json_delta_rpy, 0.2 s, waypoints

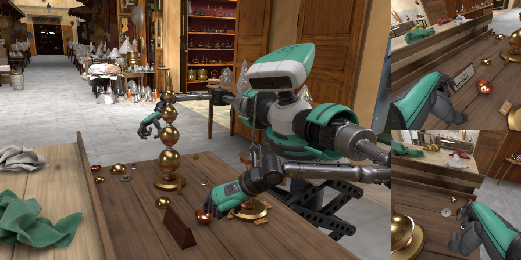R 596 -353 150, 6 44 -90, 99 -16 -1, 16, tips 17 25 106, 17 69 108, 7 44 74, -10 40 66, -22 39 59. L 561 232 112, -15 -39 -91, -94 35 0, 50, tips 15 -2 125, 15 -91 126, 7 -44 74, -10 -40 66, -21 -39 59. Base. Camera 950 877 578, -41 -87 -29, -91 42 2

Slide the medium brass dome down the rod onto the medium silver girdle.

{"right": {"position": {"x": 81.8, "y": -39.6, "z": -53.3}, "rotation": {"roll": -0.9, "pitch": -1.0, "yaw": -13.6}, "thumb": {"thumb_x": -0.1, "thumb_y": -0.1, "thumb_z": 0.1}, "index": {"index_x": -0.1, "index_y": 0.0, "index_z": -0.1}, "middle": {"middle_x": 0.0, "middle_y": 0.0, "middle_z": 0.1}, "ring": {"ring_x": -0.2, "ring_y": 0.3, "ring_z": -0.7}, "little": {"little_x": 0.2, "little_y": 0.0, "little_z": -0.3}}, "left": {"position": {"x": -0.1, "y": 0.0, "z": 0.0}, "rotation": {"roll": -0.2, "pitch": -0.1, "yaw": -0.4}, "thumb": {"thumb_x": 0.1, "thumb_y": -0.1, "thumb_z": 0.0}, "index": {"index_x": -0.9, "index_y": -0.6, "index_z": -0.1}, "middle": {"middle_x": 0.0, "middle_y": 0.0, "middle_z": 0.1}, "ring": {"ring_x": -0.1, "ring_y": -0.2, "ring_z": 0.1}, "little": {"little_x": -0.4, "little_y": -0.4, "little_z": -0.4}}, "base": {"forward": 0.4, "left": 0.2, "turn_left": 0.0}}
